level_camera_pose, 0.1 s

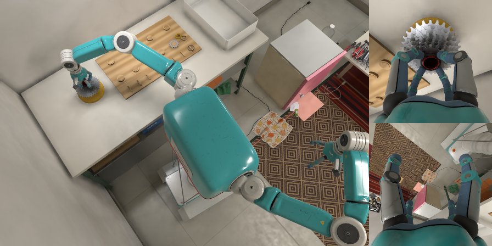R 552 1050 268, 0 100 0, -49 0 87, 126, tips 0 -73 123, 72 0 123, 0 72 123, -72 0 123. L -556 1228 733, 0 100 1, -68 0 -73, 38, tips 0 26 122, 26 0 122, 0 -25 123, -26 0 123. Base. Camera 1332, -1 93 37, 100 1 0
R638762317500600500451500587126t500500500i500500500m500500500r500500500 L361807433500600501432500427038t500500500i500500500m500500500r500500500 B500500500

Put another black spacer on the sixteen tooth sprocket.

L361807433500600501432500427035t500499500i499500500m500501500r501500500
